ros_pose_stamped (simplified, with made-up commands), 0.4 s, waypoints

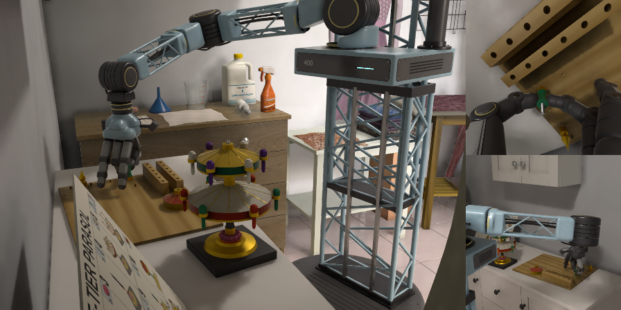R 676 -295 842, -1 0 -100, 77 64 0, 12, tips 0 -20 157, 30 103 173, 0 15 160, -30 107 170. Base. Camera 1204 898 1283, -58 -76 -30, -79 61 -2
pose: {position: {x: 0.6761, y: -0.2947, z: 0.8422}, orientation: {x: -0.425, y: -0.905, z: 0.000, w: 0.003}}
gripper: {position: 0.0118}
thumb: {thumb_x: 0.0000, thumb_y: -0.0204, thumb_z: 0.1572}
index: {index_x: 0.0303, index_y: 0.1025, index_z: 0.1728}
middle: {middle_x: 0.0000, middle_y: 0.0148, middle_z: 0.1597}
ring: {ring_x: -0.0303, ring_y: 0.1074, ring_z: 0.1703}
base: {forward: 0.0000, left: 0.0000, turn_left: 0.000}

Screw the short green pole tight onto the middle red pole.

pose: {position: {x: 0.6778, y: -0.2573, z: 0.9020}, orientation: {x: -0.390, y: -0.921, z: 0.000, w: 0.002}}
gripper: {position: 0.0000}
thumb: {thumb_x: 0.0000, thumb_y: -0.0161, thumb_z: 0.1554}
index: {index_x: 0.0303, index_y: 0.0946, index_z: 0.1761}
middle: {middle_x: 0.0000, middle_y: 0.0068, middle_z: 0.1557}
ring: {ring_x: -0.0303, ring_y: 0.1019, ring_z: 0.1735}
